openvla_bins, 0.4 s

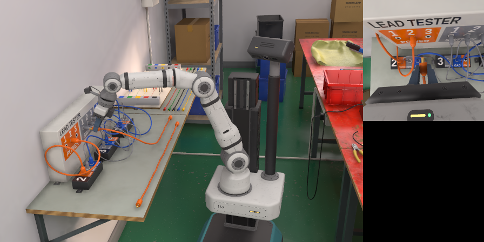R -364 29 1704, -38 83 42, 13 -40 91, 17. Base. Camera 897, -5 -91 -41

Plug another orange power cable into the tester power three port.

97 149 156 128 133 131 0 128 128 128
